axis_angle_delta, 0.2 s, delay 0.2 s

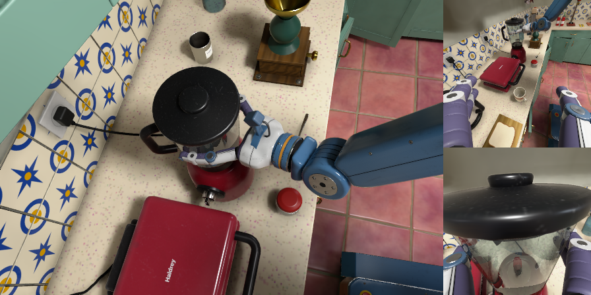R 752 -338 306, 92 -33 -22, -34 -94 0, 126, tips 0 -74 145, 12 70 147, -12 67 147. L 543 251 388, 32 -82 -47, -95 -29 -15, 126, tips 0 75 145, 12 -74 147, -12 -74 147. Camera 618 -92 821, 18 -36 -92, -98 -17 -12

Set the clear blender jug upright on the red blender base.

right position: -0.2 0.1 -0.8; rotation: 0.09 -1.00 0.01 0.3; gripper: 11.1; thumb: 0.0 3.4 0.7; index: 0.0 -2.7 0.5; middle: 0.0 -3.8 0.3
left position: 0.0 0.0 0.0; rotation: -0.21 -0.94 0.27 0.1
